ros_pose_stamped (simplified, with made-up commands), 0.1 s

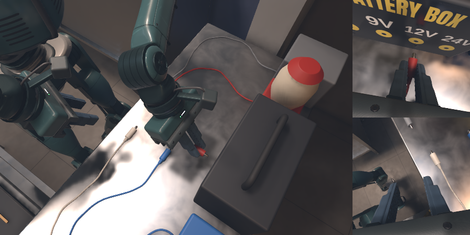R 353 -142 1129, 19 48 -86, 93 -38 -1, 38. L 581 -91 1089, 56 -7 -83, -13 -99 -1, 12. Camera 616 -280 1566, -19 43 -88, 89 45 3
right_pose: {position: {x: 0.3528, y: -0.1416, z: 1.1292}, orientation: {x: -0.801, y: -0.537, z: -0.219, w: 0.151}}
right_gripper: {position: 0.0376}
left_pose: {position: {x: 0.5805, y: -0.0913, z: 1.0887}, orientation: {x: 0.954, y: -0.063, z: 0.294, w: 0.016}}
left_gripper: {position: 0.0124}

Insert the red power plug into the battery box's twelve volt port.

left_pose: {position: {x: 0.5905, y: -0.0917, z: 1.0888}, orientation: {x: 0.953, y: -0.062, z: 0.295, w: 0.018}}
left_gripper: {position: 0.0000}
